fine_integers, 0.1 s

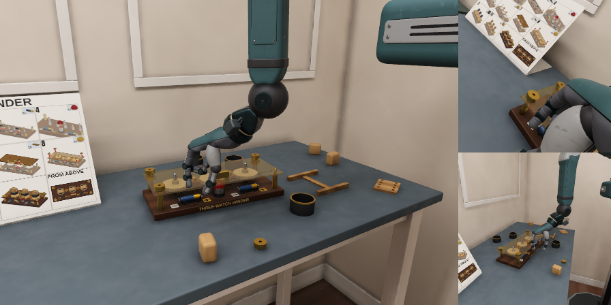R 417 338 103, -5 25 -97, 92 39 6, 20, tips 15 22 124, 15 72 126, 6 44 74. Base. Camera -186 591 385, 84 -45 -31, -48 -88 1
41705,33822,10319,-16149,-24693,-2801,2038,1520,2226,12447,1534,7174,12582,606,4353,7387,0,0,0

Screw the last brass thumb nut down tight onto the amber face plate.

37317,30805,10272,-14947,-26236,-1725,2069,1443,2154,12382,1523,7139,12581,571,4395,7366,1,0,-3
